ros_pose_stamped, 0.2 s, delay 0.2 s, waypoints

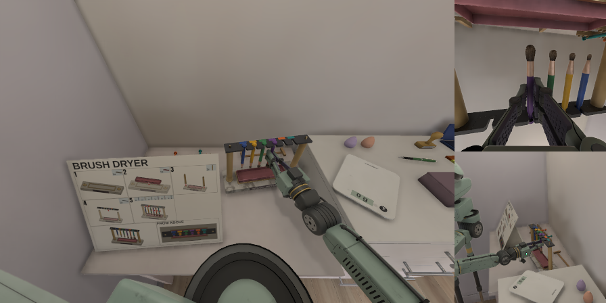R 658 -28 149, 81 59 0, -59 81 0, 10. Base. Camera 234 23 564, 68 20 -71, 28 -96 0
pose: {position: {x: 0.6582, y: -0.0279, z: 0.1487}, orientation: {x: -0.220, y: 0.673, z: 0.220, w: 0.671}}
gripper: {position: 0.0102}
base: {forward: 0.0000, left: 0.0000, turn_left: 0.000}

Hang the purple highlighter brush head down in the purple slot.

pose: {position: {x: 0.6582, y: -0.0279, z: 0.1477}, orientation: {x: -0.220, y: 0.673, z: 0.220, w: 0.671}}
gripper: {position: 0.0224}
base: {forward: 0.0001, left: 0.0005, turn_left: -0.001}
